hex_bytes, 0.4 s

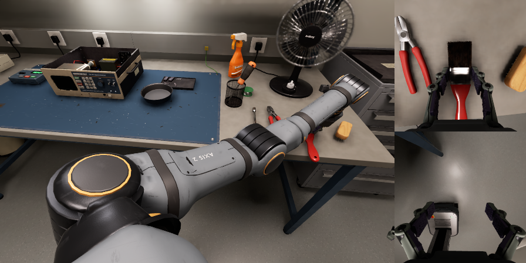R 592 577 113, 0 100 0, 62 0 -78, 106. L 418 461 497, 8 93 35, 98 0 -22, 50. Camera 1342, 0 69 72, 100 0 0

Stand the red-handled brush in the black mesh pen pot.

8008008008008008000018527F379E81A87F7CDAAB
